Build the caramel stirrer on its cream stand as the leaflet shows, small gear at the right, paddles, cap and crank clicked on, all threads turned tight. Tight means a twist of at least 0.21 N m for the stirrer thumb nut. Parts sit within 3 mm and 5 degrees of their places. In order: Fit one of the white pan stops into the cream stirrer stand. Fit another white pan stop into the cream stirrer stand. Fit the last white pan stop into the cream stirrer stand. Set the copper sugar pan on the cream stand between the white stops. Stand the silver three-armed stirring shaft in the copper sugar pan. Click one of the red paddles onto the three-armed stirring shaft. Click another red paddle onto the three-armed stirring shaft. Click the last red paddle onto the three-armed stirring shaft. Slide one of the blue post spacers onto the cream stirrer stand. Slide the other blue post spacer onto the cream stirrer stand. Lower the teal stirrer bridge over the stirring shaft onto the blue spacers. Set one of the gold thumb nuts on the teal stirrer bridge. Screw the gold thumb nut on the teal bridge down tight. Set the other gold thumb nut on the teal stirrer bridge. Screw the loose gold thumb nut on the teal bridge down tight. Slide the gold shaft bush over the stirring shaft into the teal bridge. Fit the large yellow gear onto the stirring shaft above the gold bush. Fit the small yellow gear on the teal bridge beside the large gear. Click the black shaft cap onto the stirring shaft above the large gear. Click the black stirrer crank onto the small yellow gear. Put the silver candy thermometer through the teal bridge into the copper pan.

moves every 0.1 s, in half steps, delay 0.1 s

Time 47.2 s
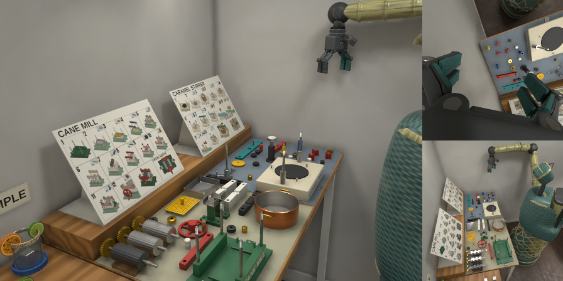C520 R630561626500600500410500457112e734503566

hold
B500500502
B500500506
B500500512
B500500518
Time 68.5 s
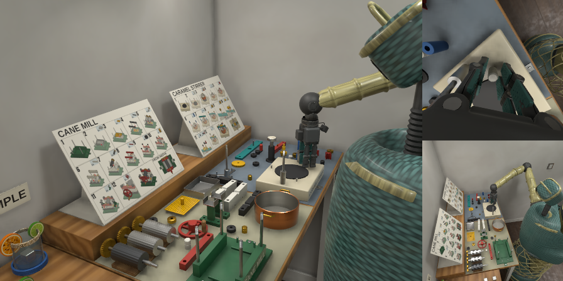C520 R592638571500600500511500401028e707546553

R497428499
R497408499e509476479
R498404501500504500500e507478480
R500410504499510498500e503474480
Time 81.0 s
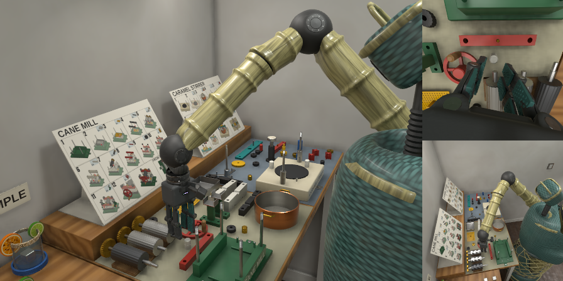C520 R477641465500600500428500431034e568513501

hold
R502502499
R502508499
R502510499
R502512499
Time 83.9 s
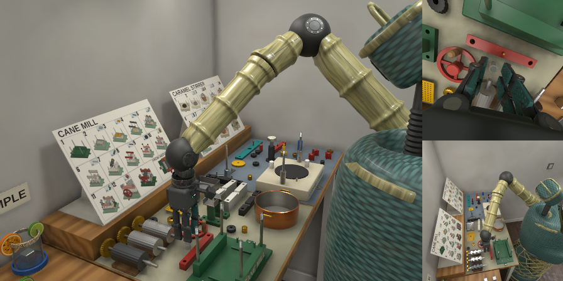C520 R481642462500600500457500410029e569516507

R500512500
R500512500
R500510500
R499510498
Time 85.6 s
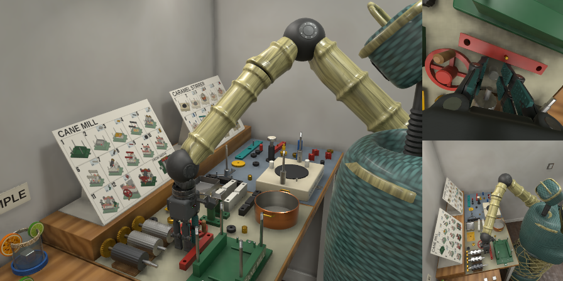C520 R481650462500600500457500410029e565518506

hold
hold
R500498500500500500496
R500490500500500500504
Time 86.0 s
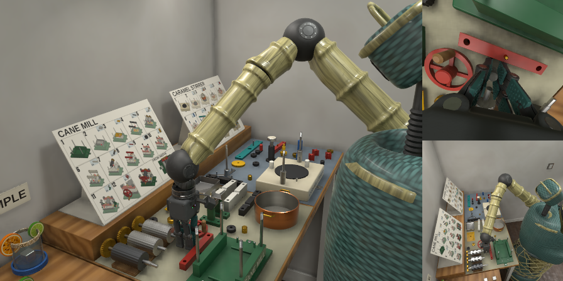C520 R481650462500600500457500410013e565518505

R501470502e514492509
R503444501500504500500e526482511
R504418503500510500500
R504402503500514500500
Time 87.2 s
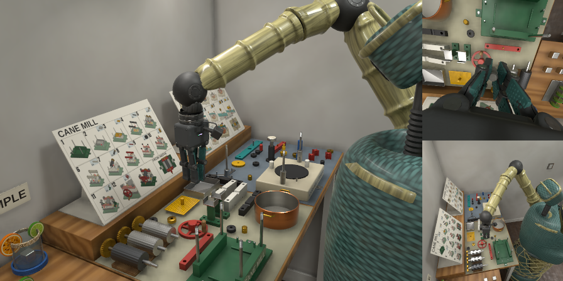C520 R490597470500600500435500424013e596498506

R541450534500512500500e559480512
R548462538499512498500e559482513
R553476544501512497500e561486517
R562486551502512499500e566488521
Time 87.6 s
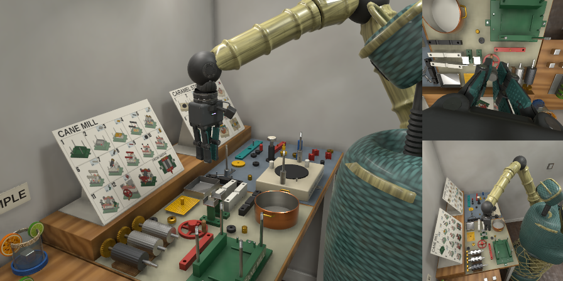C520 R500588478500600500428500431013e610494510

R572492561500514500500e580490525
R580496568500516500500e587492526
R585500570499516498500e589496527
R585500570501516497500e590498524
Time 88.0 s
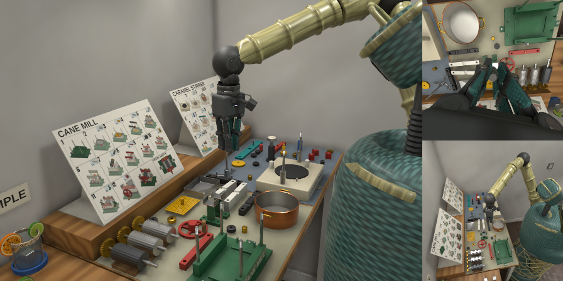C520 R517588492499600499421499439013e629492515

R583500569502516499500e591502521
R584498571502518499500e592504519
R585498570501518497500e591508517
R585500570501516497500e591512517
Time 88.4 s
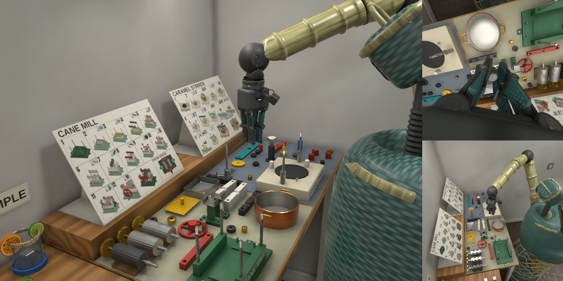C520 R536587507499600499413499450013e650493520

R584500571501516497500e593532541
R581500570502516499500e592542548
R577506567502516499500e586536533
R570510558501514497500e578546540
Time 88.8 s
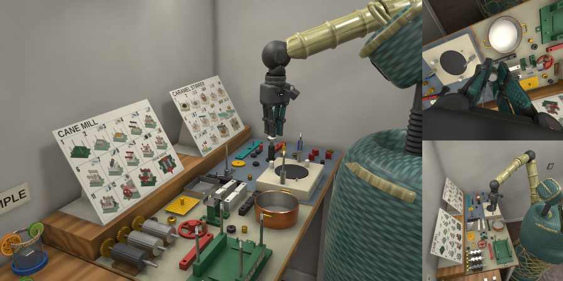C520 R554588522499600500408499461013e670501528

R562518551501512497500e568552543
R556530549501512497500e556540529
R550542541500512500500e545528516
R543552534502512499500e537524514
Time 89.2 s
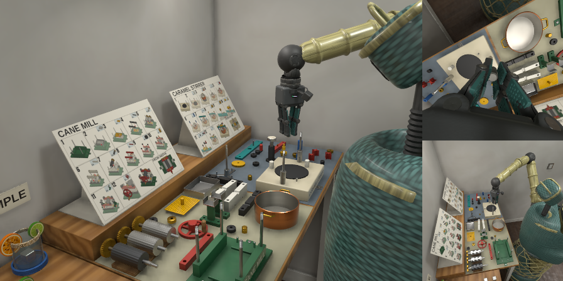C520 R566594533499600499405499470013e684510535

R534562529502514499500e525524514
R530574527500514500500e516524517
R525586521500514500500e506520519
R519592515502514499500e494518522
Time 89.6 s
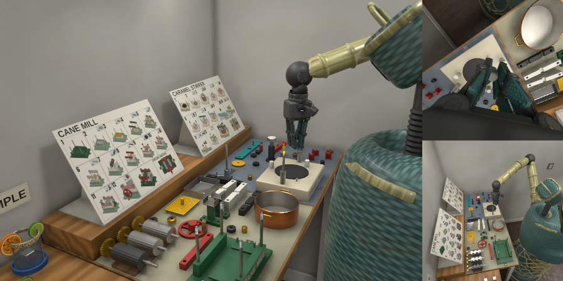C520 R573610539499600499402499480013e688516539

R513598511502516499500e481516524
R508590507500514500500e476512522
R504572503e476510520
R502548499e483510514
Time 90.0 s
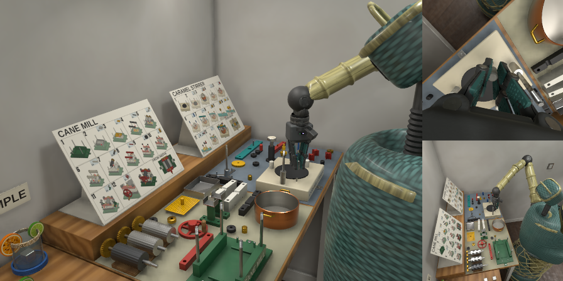C520 R575630540500600499401500488013e683519544

R502524499e492506507
R500504500e498500501
hold
hold
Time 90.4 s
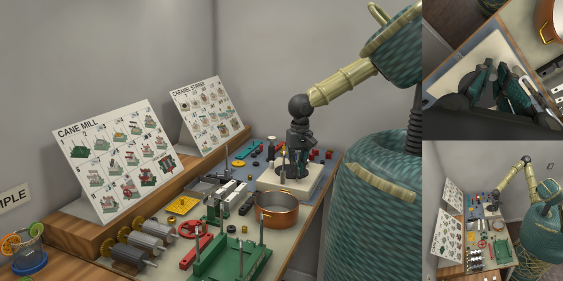C520 R575633540500600499401500488013e682519545

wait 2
R499502498
R498508496502502499500
R500512496
R499512498500500500500
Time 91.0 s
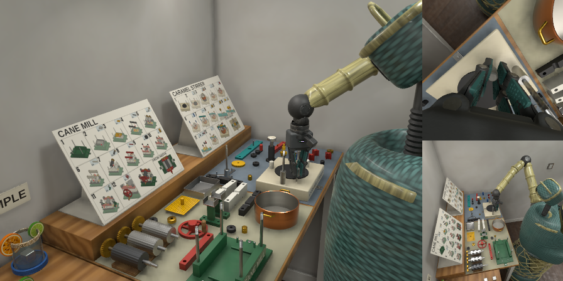C520 R575634540500600500401500489013e680519545

R500510500e500510509
R502510499
R502512499
R499512498
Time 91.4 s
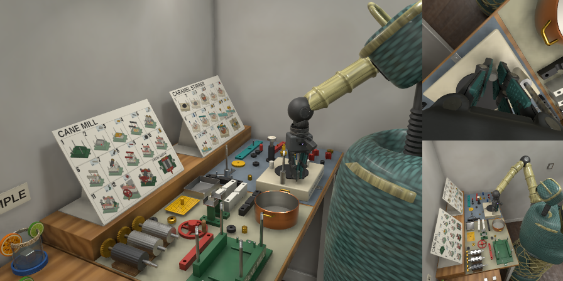C520 R575636540500600500401500489013e680520546

R499512498
R500510500
R500508500
R500506500
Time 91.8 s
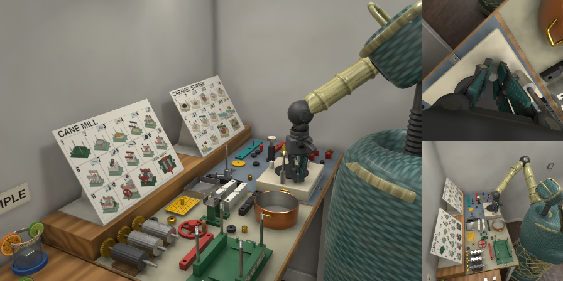C520 R575639540500600500401500489013e679520547

hold
hold
R500500500500500500500
hold
hold
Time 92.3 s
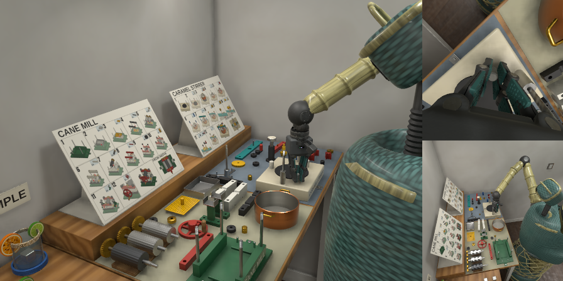C520 R575639540500600500401500489013e679520547

hold
R500500500500500500515
hold
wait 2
R497498499
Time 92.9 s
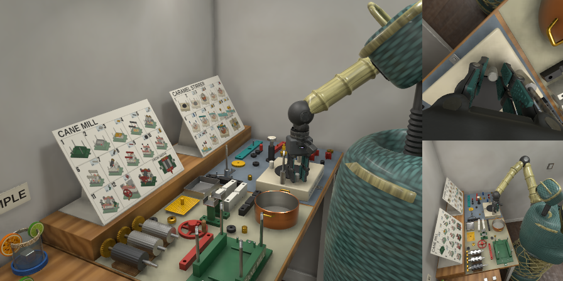C520 R576639540500600500401500489028e679520547

R497482499
R499460498
R500434496e527488479
R500416491e534486475
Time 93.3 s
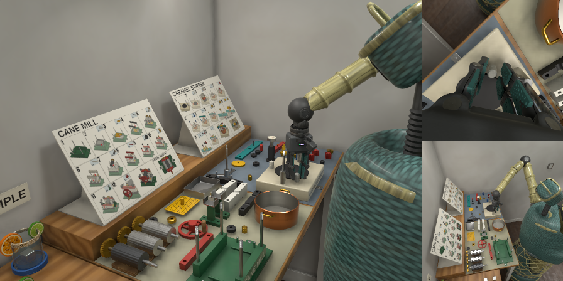C520 R575633540500600500401500489028e682518544

R498414480e529482470
R497420470e523480467
R497434456
R498448446
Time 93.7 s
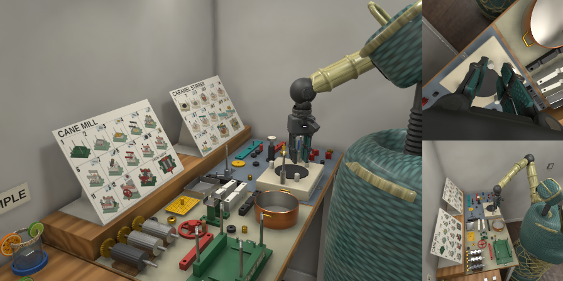C520 R575617536500600501401500489028e687515538

R500464432e506496494
R496478420e499508512
R493492415497500499500e486512521
R486498410e470498512
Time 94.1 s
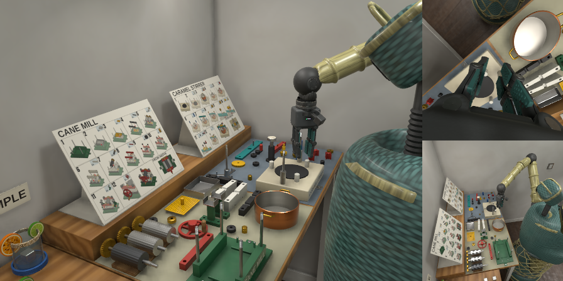C520 R575608520500600501401500489028e687513536

R473500417e450476495
R458500427e432464484
R442502443e417464486
R427502458e408468490
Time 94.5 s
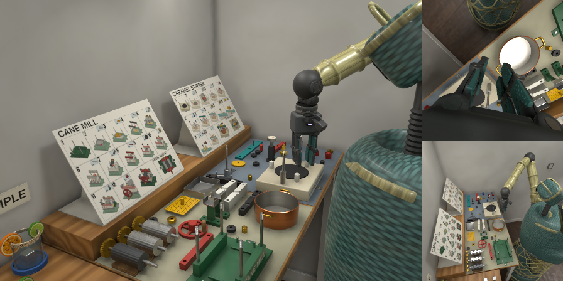C520 R570607504500600501401500489028e678508534

R415502473e400476492
R407506484e398484496
R411516491e402492499
R420526495e408496502
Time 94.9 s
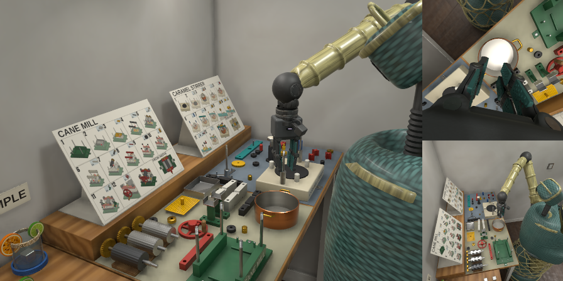C520 R550608497501600500401501489028e651501532

R434542495501502502500e414504505
R446558497
R461574499
R472580499e433516507
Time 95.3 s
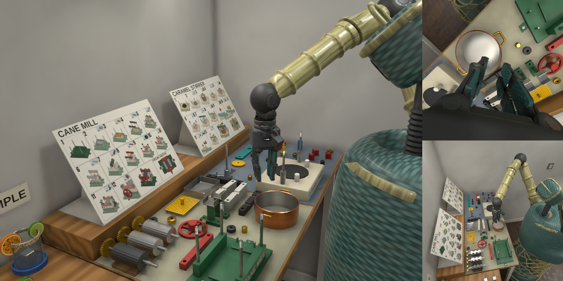C520 R538616496501600500401501490028e637502533

R484574500e446518509
R494560501e461514508
R497534499
hold
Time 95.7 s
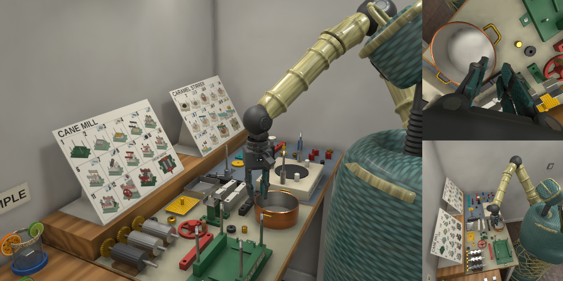C520 R534632496500600500401500490028e625505534

hold
hold
R500522500
R500544500
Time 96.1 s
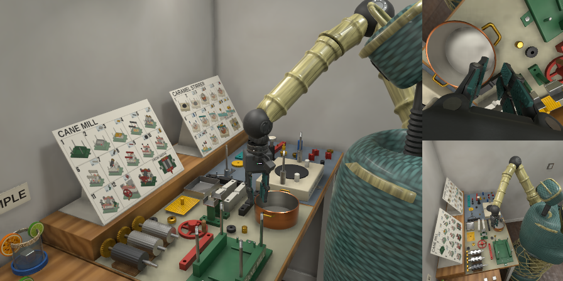C520 R534633496500600500401500490028e623506534

R498550501e467514506
R499542503
R500526500
hold
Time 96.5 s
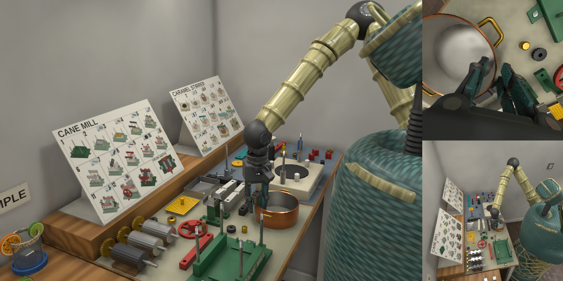C520 R534643497500600500401500490028e618508535

hold
R500498500500500500472
hold
R500500500
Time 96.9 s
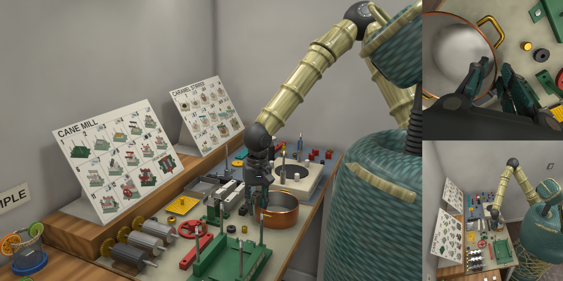C520 R534644496500600500401500490014e617508535

hold
R500496500
R500478500
R500456500500502500500e531488499
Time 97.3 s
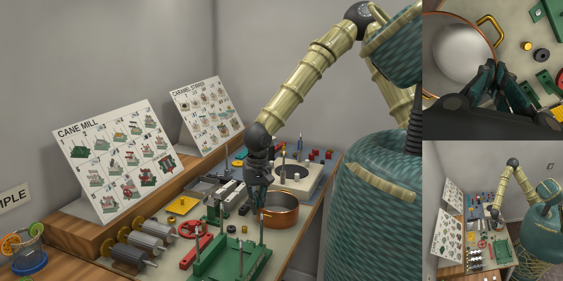C520 R534643496500600500401500490006e618507534

R503430501500512500500e545480491
R502410504499522498500e553472480
R501396506501528497500e560468472
R505392509501532497500e561468469
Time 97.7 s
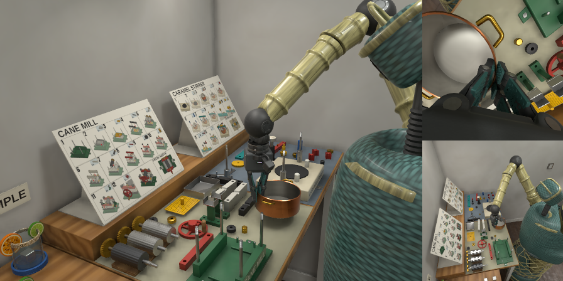C520 R534630497499600499400499499006e627504532

R508394514499532498500e563470470
R509396520499532498500e561474469
R513404527501530497500e558480473
R515414533501528497500
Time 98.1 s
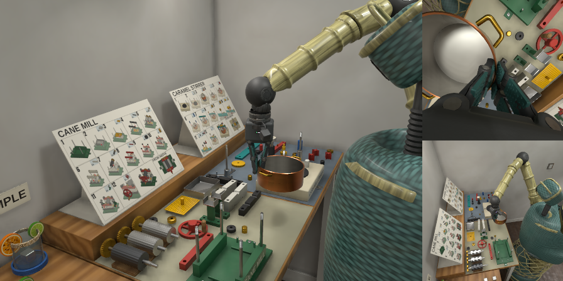C520 R536605501499600499403499525006e644496525

R518424538500526500500
R521434543500524500500e548492488
R524448548501522497500e543498495
R527460554500522496500e538502495
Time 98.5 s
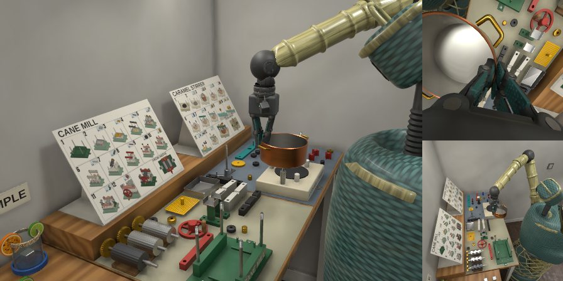C520 R540591508499600500409499541006e653494522

R528470560499522498500e538504500
R531478565499524498500e541520526
R540488578499528498500e546534543
R545498592499530498500e548530533
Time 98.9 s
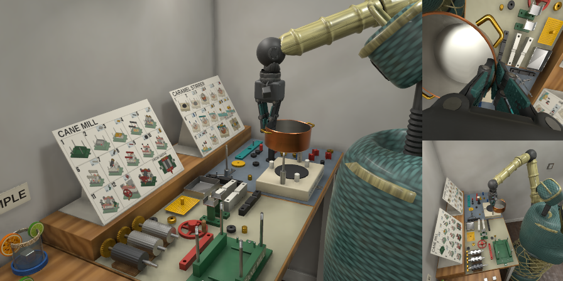C520 R546585521499600500417499556006e663496524

R547498595499532498500e543520516
R546496593501534497500e537516510
R545498592500532496500e533514507
R544502590498530496500e529514507
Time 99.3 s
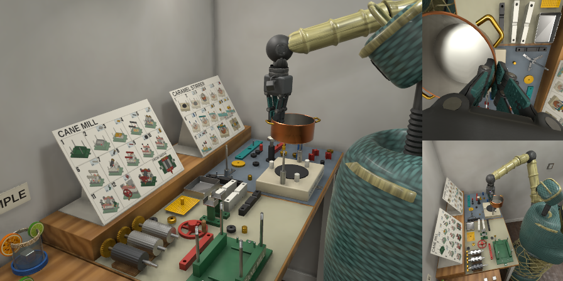C520 R557585544499600500436499577006e675503529

R540508583499528498500e523514508
R537514573501528497500e516512509
R532524564501526497500
R526536556499524498500
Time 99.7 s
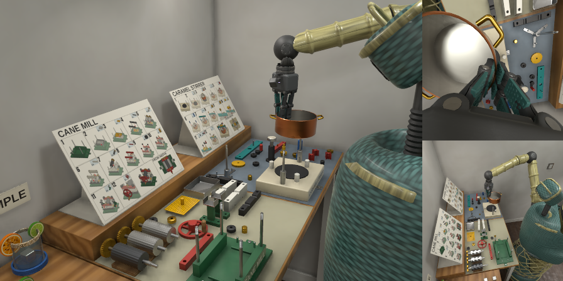C520 R566588562499600500453500588006e680506531

R524548548499522498500e501514518
R521556543499522498500e497516520
R516568534497524499500e490514519
R513574525497526499500e475500509
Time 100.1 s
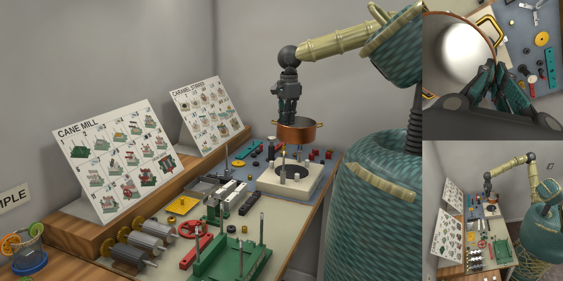C520 R571598572499600500468500595006e681508534

R510578518499526498500e467494506
R506578511499524498500e466500514
R503568505499516498500e474508519
R501550502
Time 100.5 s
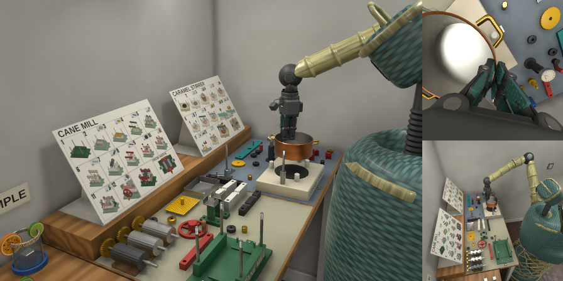C520 R573615576500600500487500599006e675508536

R499524498
hold
hold
R501496497496500500500
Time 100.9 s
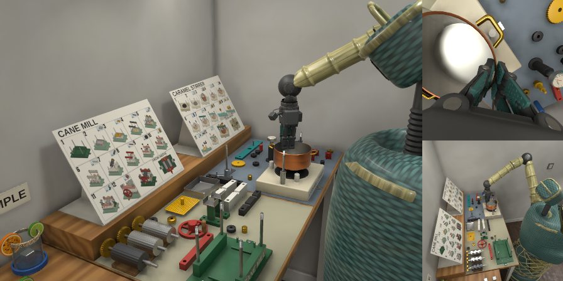C520 R573622577500600501489499599006e672509538

hold
hold
hold
hold
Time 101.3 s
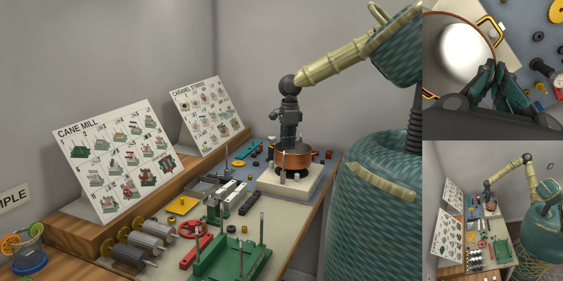C520 R573622576500600500489500599006e673509538

R499496498
hold
R498494496
hold
R499496498
hold
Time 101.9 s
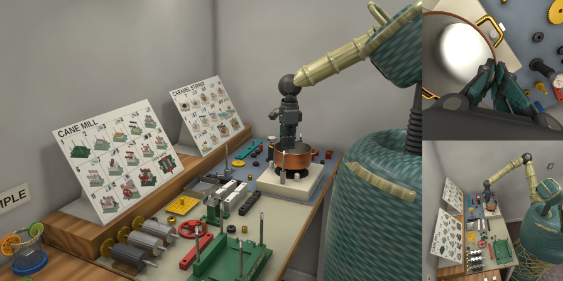C520 R573622576500600500489500599006e673509538

R500500500497500499500
R500502500
R503506501497502499500
R502508499
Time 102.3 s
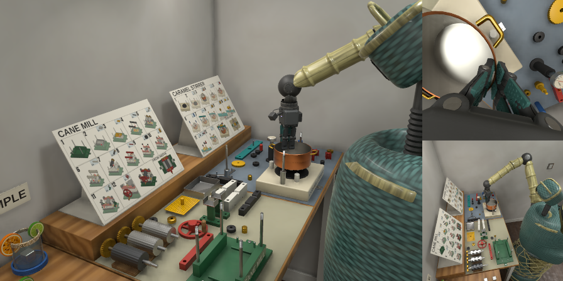C520 R573623576500600499489501599006e672510538

R499508498
R499508498
R502508499
R502506499
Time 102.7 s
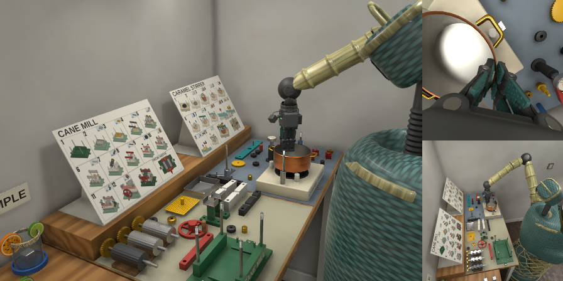C520 R573626576500600499490501600006e671510539

R499506498e499506507
R499508498e499508507
R499508498e498506505
R499506498e498506505
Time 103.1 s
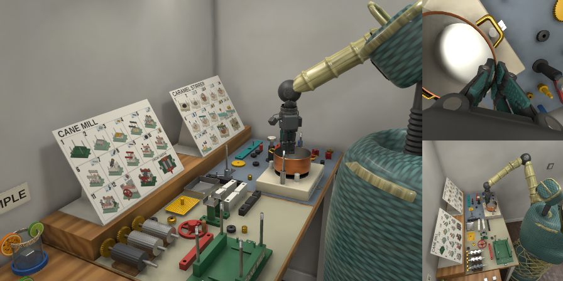C520 R573628577500600499490501600006e670511540

R499506498e498506505
R500508500e499506507
R500508500e499504507
R501506497e498504505
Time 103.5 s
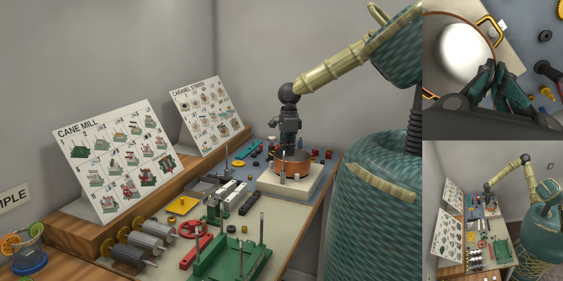C520 R573631577500600499490501600006e670511541

Re500504504
R499500498
hold
hold
R500496500497500499500
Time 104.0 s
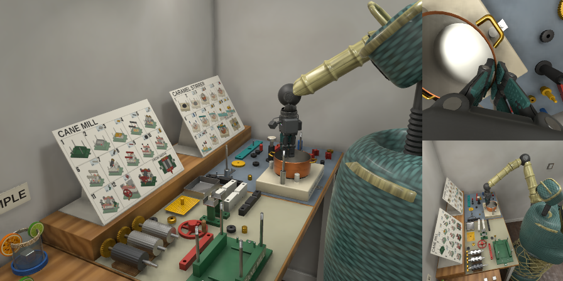C520 R573631576500600499490501599006e670512541

hold
hold
hold
R499500498500500500513
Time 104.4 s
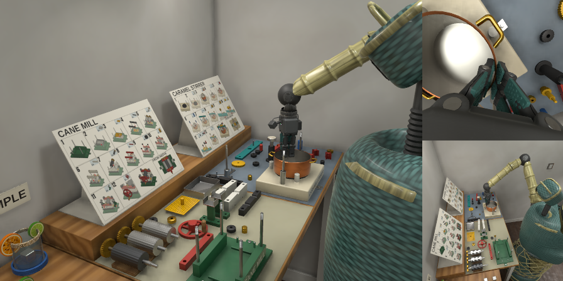C520 R573631577500600498490502599006e670512541

hold
R499500498500500500500
hold
hold
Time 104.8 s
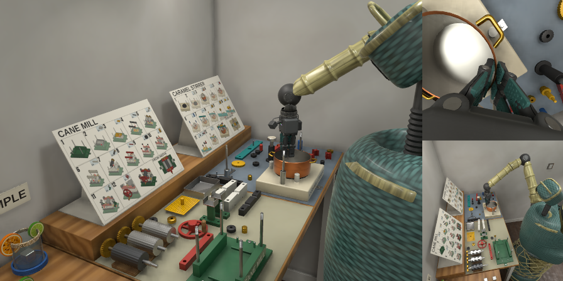C520 R573631576500600499490501599016e670511541

hold
R500494500
R500476500
R499458498e513490486
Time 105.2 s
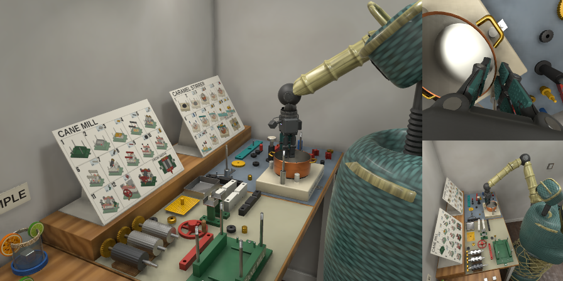C520 R573630576500600499490501599020e670511541

R496446497502496499500e515490485
R487440500500492500508e509490486
R470444503500484500500e494496497
R450454504500474500500e475502509
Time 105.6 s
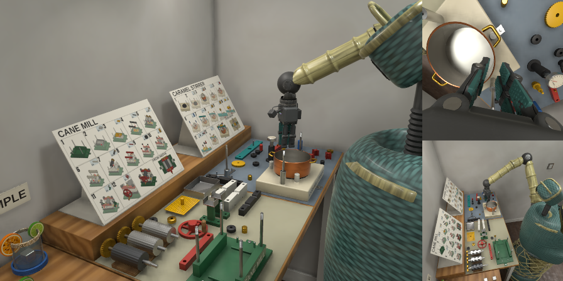C520 R570617577500600499483501599027e672509538

R429468504500468500500e453506518
R419478505500464500500e440510523
R413486506500464500500e433514527
R413492506500464500500e430518526
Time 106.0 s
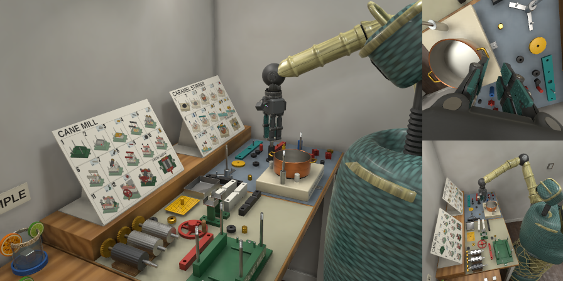C520 R553611578500600499458501591028e660511543

R413496506501464502500e430520526
R410500506501464502500e429522525
R412502505501464502500e428524523
R413504506501464502500e430526522
